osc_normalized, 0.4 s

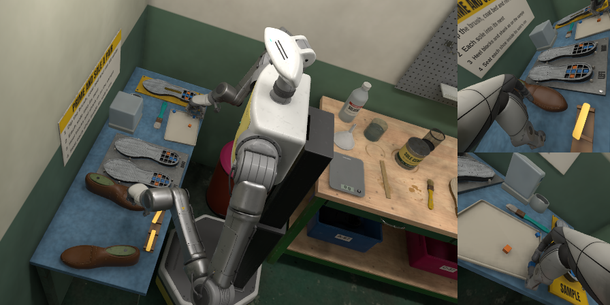R 315 -440 5, 0 0 -100, 100 -9 0, 4, tips 17 36 122, 19 65 124, 7 47 80, -10 44 71. L 393 172 103, -1 0 -100, -77 64 1, 45, tips 12 -9 132, 16 -93 134, 7 -47 80, -11 -43 71. Base. Camera 231 931 1439, -6 -64 -76, -95 -18 24

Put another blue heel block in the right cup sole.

[0.000, 0.000, 0.000, 0.000, 0.000, 0.000, 1.00, 0.007, 0.022, 0.000, 0.000, -0.026, 0.000, 0.000, 0.000, 0.000, 0.000, 0.000, 0.000, 0.000, 0.000, 0.000, 0.000, 0.000, 0.000, 0.14, 0.000, 0.000, 0.000, 0.000, 0.000, 0.000, 0.000, 0.000, 0.000, 0.000, 0.000, 0.000, 0.000, 0.000, 0.000]
